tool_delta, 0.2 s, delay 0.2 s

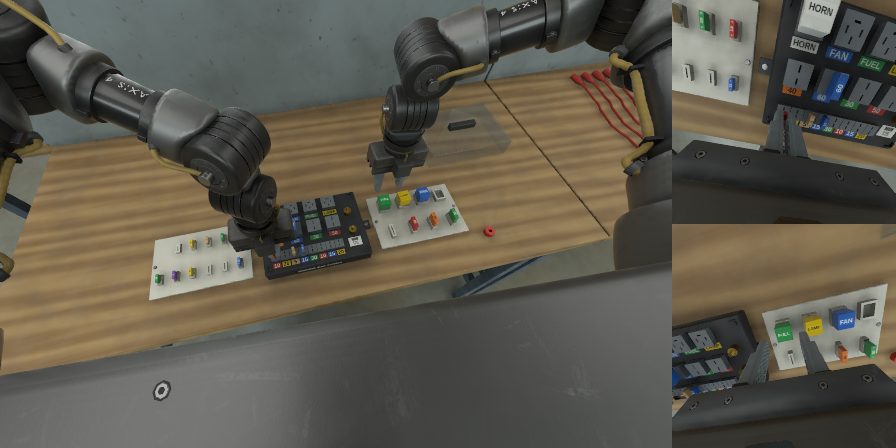R 122 505 384, -1 100 0, 97 1 23, 42. L -135 528 224, -1 100 0, 97 1 23, 4. Base. Camera 603, 0 88 48, 100 0 0

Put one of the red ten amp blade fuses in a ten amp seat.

R494591515500500500500 L501499504500500500496 B500500500
